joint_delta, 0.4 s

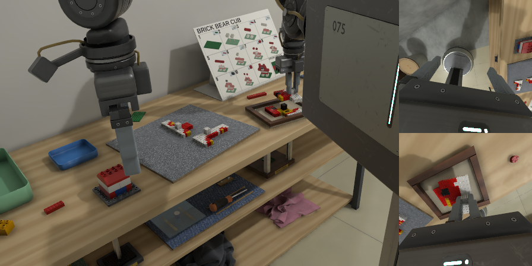R joints 11 118 -129 109 24 10 -14, -88 -660 82, 0 0 -100, -100 0 0, 15. L joints 143 -11 -134 93 -30 48 -159, 484 -23 331, 0 0 -100, 0 -100 0, 110. Torso joints 718. Base. Camera 474 467 594, -17 -87 -47, -97 24 -8

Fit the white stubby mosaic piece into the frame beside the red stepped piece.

R526472421481555496392485 B500500500
